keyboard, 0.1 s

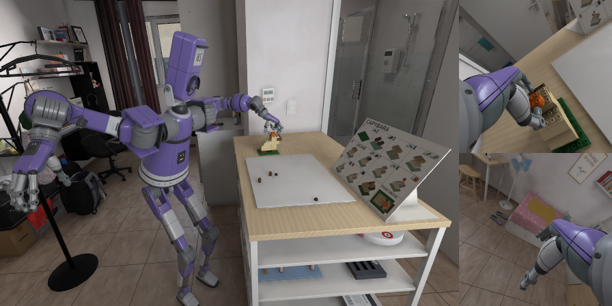R -482 287 498, 0 100 -1, -7 -1 -100, 96, tips 15 -12 123, 21 106 124, 4 106 125, -13 107 122. L 245 434 1338, 0 100 0, -100 0 -6, 25, tips 16 -19 106, 16 -75 108, 6 -43 74, -10 -40 66. Base. Camera 553, -2 38 93, 100 6 0

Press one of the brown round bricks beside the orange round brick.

L> a1 r14 s6 e1 x1
